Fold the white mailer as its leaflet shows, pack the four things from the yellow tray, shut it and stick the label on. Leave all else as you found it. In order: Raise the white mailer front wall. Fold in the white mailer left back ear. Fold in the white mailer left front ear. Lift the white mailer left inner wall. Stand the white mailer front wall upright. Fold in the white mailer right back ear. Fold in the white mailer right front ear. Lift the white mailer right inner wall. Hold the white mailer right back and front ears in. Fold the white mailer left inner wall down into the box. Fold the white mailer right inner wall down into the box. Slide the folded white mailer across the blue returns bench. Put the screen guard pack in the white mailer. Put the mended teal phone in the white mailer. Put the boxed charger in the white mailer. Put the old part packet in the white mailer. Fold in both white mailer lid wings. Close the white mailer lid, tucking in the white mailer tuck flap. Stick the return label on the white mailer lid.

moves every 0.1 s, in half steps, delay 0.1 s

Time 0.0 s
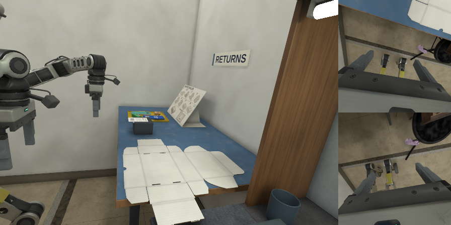C515 R412560344500600500532500405110e392517275 L423555432500600500532500405110e364510472

hold
R500496500 L500496500
R500488500e500488500 L500488500e500488500
R500476500e500474500 L500476500e500474500
R500464500e500462500 L500464500e500462500
R500454500e500458500 L500454500e500458500
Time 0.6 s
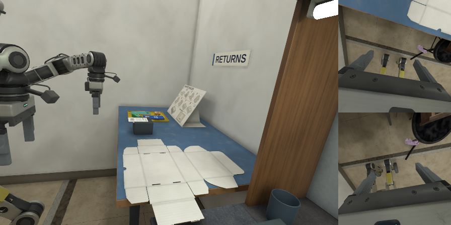C515 R412555344500600500532500405110e392512275 L423550432500600500532500405110e364505472

R500448500e499454502 L500448500e501454498
R500450500e499454502 L500450500e501454498
R500456500e500456500 L500454500e500456500
R500456500e500456500 L500454500e500456500
R500456500e500456500 L500456500e500456500
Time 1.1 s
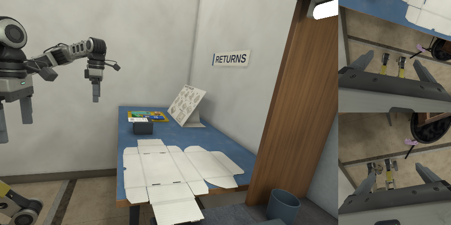C515 R412542344500600500532500405110e392500275 L423537432500600500532500405110e364493472

R500456500e500456500 L500456500e500456500
R500458500e500458500 L500458500e500456500
R500458500e500458500 L500460500e500458500
R500460500e500460500 L500460500e500460500
R500460500e500460500 L500460500e500460500
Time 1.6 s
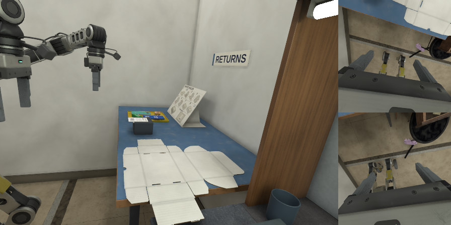C515 R412530344500600500532500405110e392488275 L423525432500600500532500405110e364482472

R500460500e500460500 L500460500e500460500
R500462500e500460500 L500462500e500460500
R500462500e500460500 L500462500e500460500
R500462500e500460500 L500462500e500460500
R500468500e501464498 L500468500e501464502
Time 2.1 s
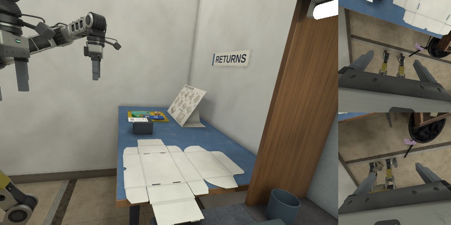C515 R412520344500600500532500405110e392478275 L423515432500600500532500405110e364471472

R500482500e501474498 L500482500e501474504
R500494500 L500494500
hold
hold
hold
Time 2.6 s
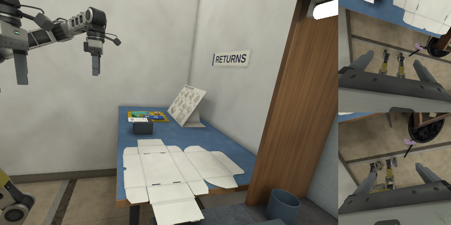C515 R412518344500600500532500405110e392474275 L423512432500600500532500405110e364468472

hold
B501500499
B508500496
B519500492
B532500486
B543499481
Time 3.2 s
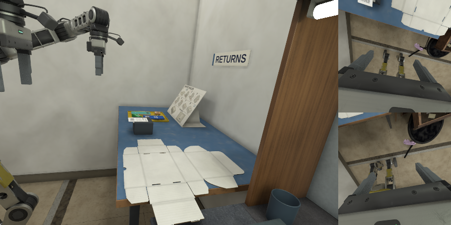C515 R417517344500600500530500405110e397474276 L430512431500600500530500405110e373468474

B552499476
L502500499 B558498473
B563498471
B566498470
B567498469
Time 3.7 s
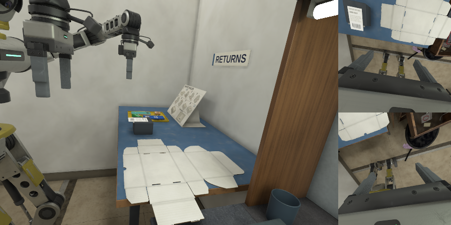C515 R444517342500600500520500402110e416474277 L466512428500600500520500402110e413468476

B564498470
B560499472
B553499475
B545499479
B534499484
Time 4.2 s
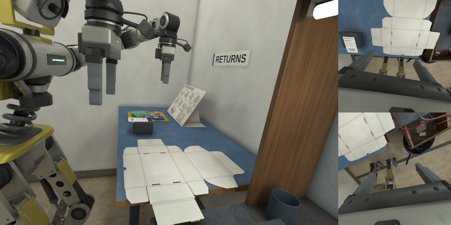C515 R470518338500600500510500401110e436474276 L500512421500600500510500401110e452468474

B523500489
B511500495
hold
hold
hold
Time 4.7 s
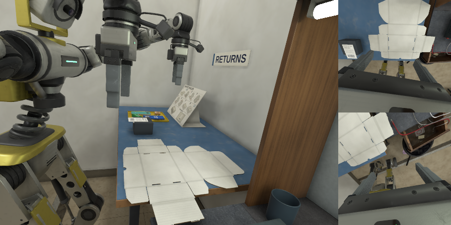C515 R475517337500600500509500400110e439474275 L506512420500600500508500400110e459468473

hold
hold
hold
R499512510500508500460 L503514503499508498460
R498530520502516499460 L507530506496516493460
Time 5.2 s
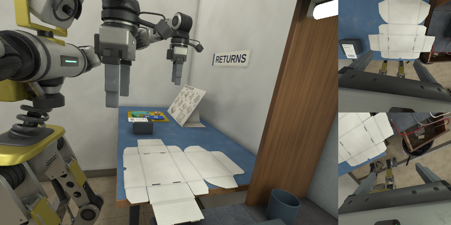C515 R475518338500600500506500400102e440474276 L507513420501600500506500400096e459468474

R496550536502526499460 L512552510493526489460
R495566546502536499478 L517566513490534485460
R494578557502544499500 L520580516487542481460
R494586563505548497500e546490536 L520586518485548481470e488554555
R493588565506550495500 L520590518485548479500e484556554
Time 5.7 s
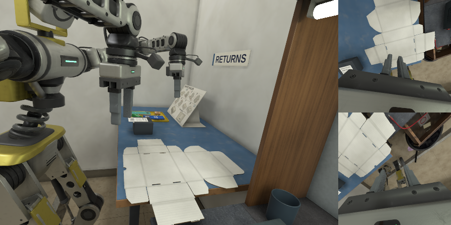C515 R473539352503600502468503405049e449473282 L512534424514598485468490406000e458480486

R492588562505552497500 L520588516487548480500e484560547
R492588562505552497500 L520590516487548480500e483566543
R493590565505550497500 L520590516485548479500e483566537
R493588565506550495500 L518588518485548479500e480564534
R496588563506550495500 L516588517485548479500
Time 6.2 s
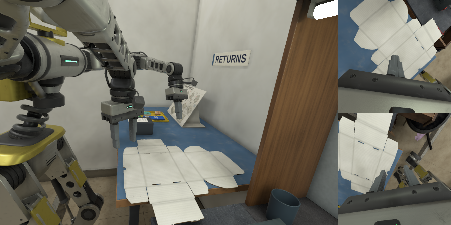C515 R472560368506600504433507426049e466475300 L516555428521592467432489427000e454497496

R496588563505552497500 L516588517487548480500
R496588563505550497500 L516586517488548478500
R495582559505548497500 L516580515487546480500
R495574551503542497500 L513572514489542482500
R497556539503532497500 L510556509492532485500
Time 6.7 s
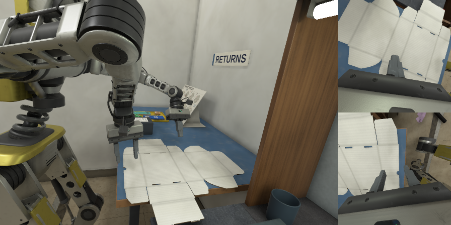C515 R470583383510599503408511462049e479490322 L520577432518583448408496462000e451515498

R496536526503522497500 L507538506495522490500e501528490
R499518512502512499500 L503518503497510495500e501506496
R501506504
hold
R500498500
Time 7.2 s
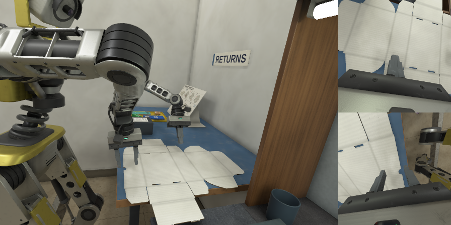C515 R470588387512599504405512472049e481495326 L521583433517581444404500471000e451518497

hold
hold
R502510501 L503516497
R502520501499500502500 L507532496
R502528501 L512544493
R504528501499500502500 L512546493
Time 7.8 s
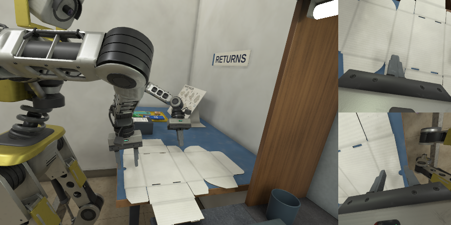C515 R470591387511599503405511472049e481498327 L523588432517581444404500471000e452521494

R502522501 L508542494
R502516501 L505532497
R500512500 L502522499
R500508500 L502518499
R502508501 L500524500
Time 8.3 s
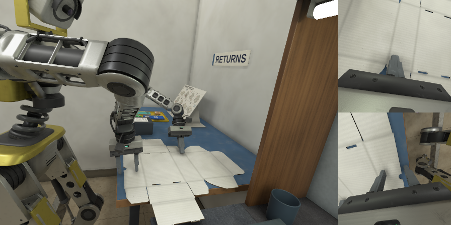C515 R470595387511599503405511472049e481501328 L524595431517581443404500471000e453526491

R502508501 L500530500
L500532500
hold
R502506499499500502500
hold
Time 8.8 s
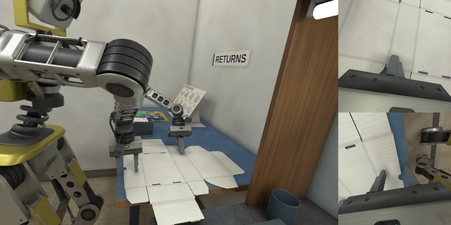C515 R470596387510599503405511472049e481501328 L524595431517580443404500471000e453526490

hold
R506504500
R510502501
R514502502
R518502503
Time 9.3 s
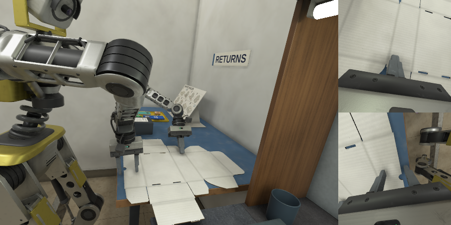C515 R471596387510599503405510472050e481501328 L524595431517580443404500471000e453526490

R517502505e500492506
R515502505
R510500503
R510498503501500498500
R510488503502500494500
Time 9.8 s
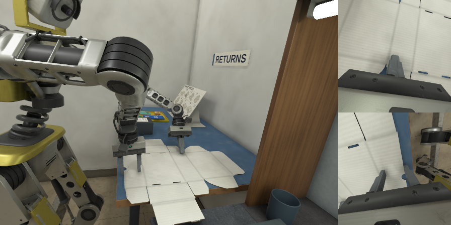C515 R473596388510599503405510472050e481500328 L524595431517580443404500471000e453526490

R507478504503500490500
R509472505505500489500
R510468503506500485500
R512462503507500477500
R513456504509502471500
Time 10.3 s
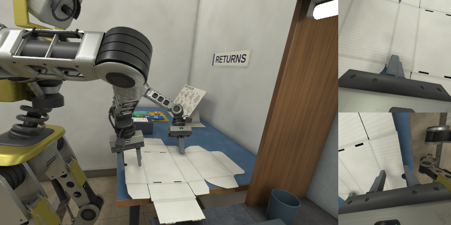C515 R473588388522597506407523472050e481496327 L524595431517580443404500471000e453526490

R515452506510502467500
R515450505512500468500
R526444505510498474500e497464491
R539440503510498482500
R550446500511496497500
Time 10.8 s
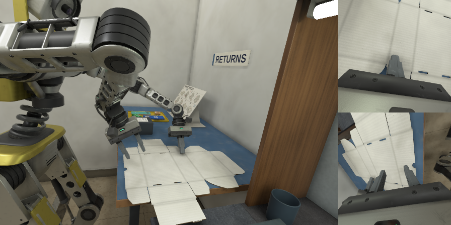C515 R480572389546587516416549475049e480488324 L524595431517580442404500471000e453526490

R555458497513492512500
R559462499513490520500
R559466499513490527500
R560468501514492531500
R562470502512492531500
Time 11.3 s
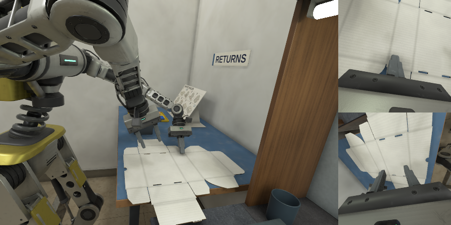C515 R493563388527592529410535474049e473480308 L524595431517580443404500471000e453526490

R564472502509494532500
R563474504507496531500
R558480507504496528500
R555486510501496525500
R555488512497498524500
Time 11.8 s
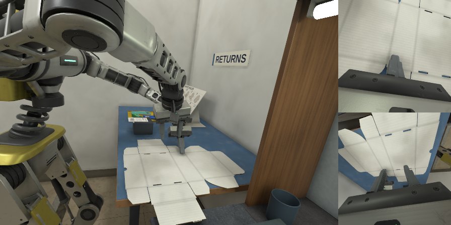C515 R510555389500594534405510472049e475485310 L524595431517580443404500471000e453526490

R554488514496500522500
R549490512497500518500
R539494507498500514500
R524498505498500508500
R512502503
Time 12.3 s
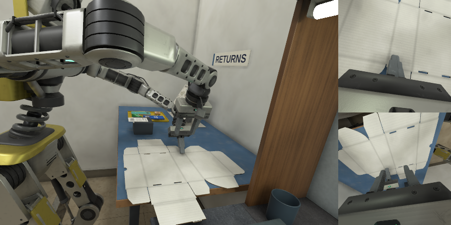C515 R519553392487594532404497471049e479489321 L524595431517580443404500471000e453526490

hold
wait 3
R506504500
R508506500
R506506500499500502500
hold
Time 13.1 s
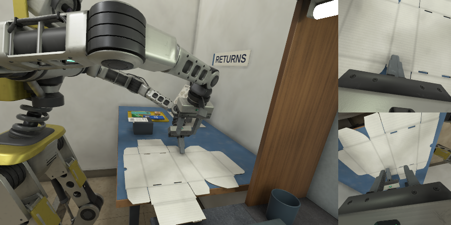C515 R520553392488594532404497471049e479490322 L524595431517580443404500471000e453526490

hold
R504504501500500500460
R504504501500500500460
R504502499499500502462
hold
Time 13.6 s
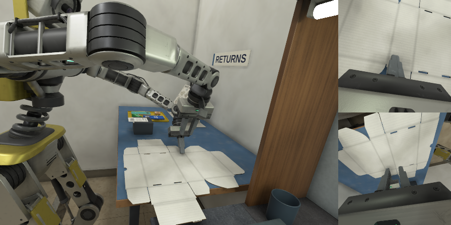C515 R519553392488594532404497471000e479490322 L524595431517580443404500471000e453526490

hold
hold
R489516501499502498540
R471528498495502494540
R448542493490500493540
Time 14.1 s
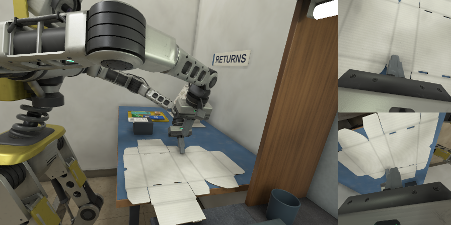C515 R516556391489595530404498472000e479489320 L524595431517580443404500471000e453526490

R429554492486500490540e491480481
R415566490485500487540e491476487
R411568490485500487540e495476503
R409568490485500487529
R407570489483500487500
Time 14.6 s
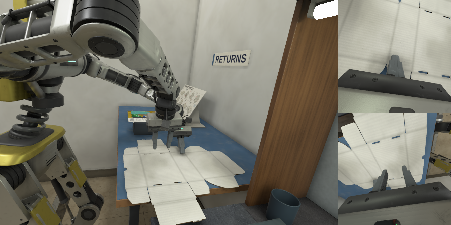C515 R494572389501599517404506472050e477483318 L524595431517580443404500471000e453526490

R405570489483500489500e511508534
R409568490484500489500e515530542
R428568491488502490500e515540542
R451566496490502493500e514552537
R477558500494500498500e509560517
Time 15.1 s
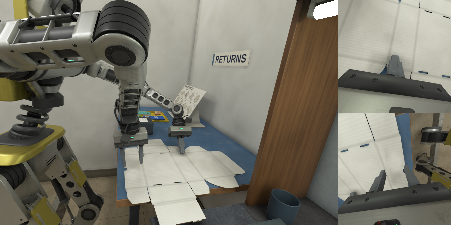C515 R471591386511599504405512471050e480491329 L524595431517580443404500471000e453526490

R498546501498500501500e505550506
R508530500e502528501
R510518503499500502500e501516498
R513508504e501504498
R515506505e500504500
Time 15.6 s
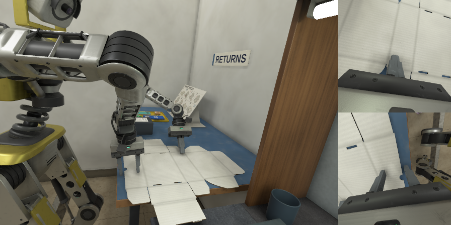C515 R472596387510600503405510471051e481498329 L524595431518580443404500471000e453526490

R521506506e500500506
R523504507
hold
R514500502
R514492502502502492500
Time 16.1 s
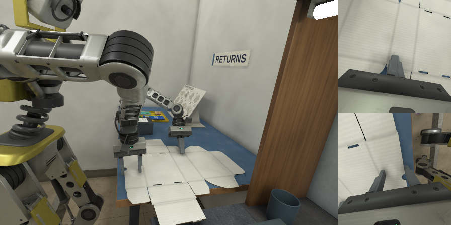C515 R474596387509600503405509470051e481498330 L524595431518580443404500471000e453526490

R513480504503500488500
R511472505506500487500
R513468506506500485500
R515462506509500478500
R517456507509500469500
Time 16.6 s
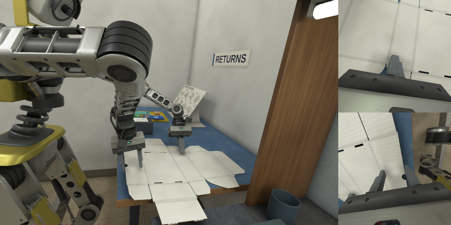C515 R474589387521598506407522471051e481493328 L525595431518580443404500471000e453526490

R519450508512502466500
R522446509512502466500
R535440510513500470500e493468488
R547436512513498479500e489456480
R560442509515496492500
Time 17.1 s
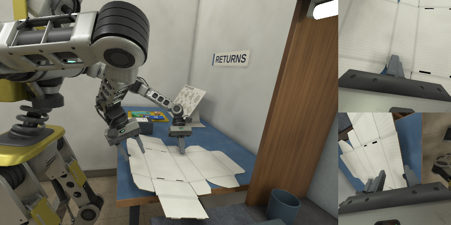C515 R478575387543589514415545473052e479485325 L525595431518580443404501471000e453526490

R571452508517494505500
R577460508518492516500
R575464508516492523500
R564466502514492529500
R562466502514492529500
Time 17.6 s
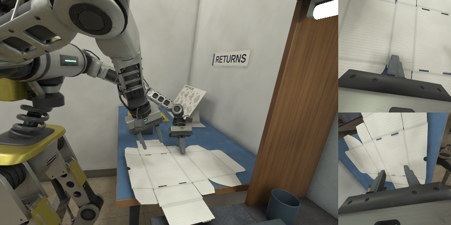C515 R494564388526592528410534472050e473477311 L525595431519580443404501471000e453526490

R563468504512494531500
R563474506507496531500
R560478507504496528500
R555484510501498525500
R554486514498498522500
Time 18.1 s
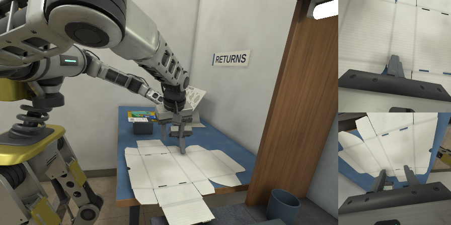C515 R510556389501594534405511471050e475483311 L525595431519580443404501471000e453526490

R552488513496500520500
R547490512495500517500
R539492509495500515500
R526496505
hold
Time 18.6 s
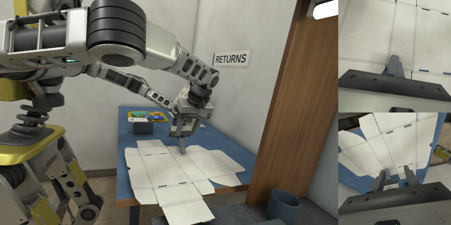C515 R520553392487594532405496470050e479488323 L525595431519580443404501471000e453526490

hold
hold
R504504501500500500460
R504504501500500500460
R502502501500500500464
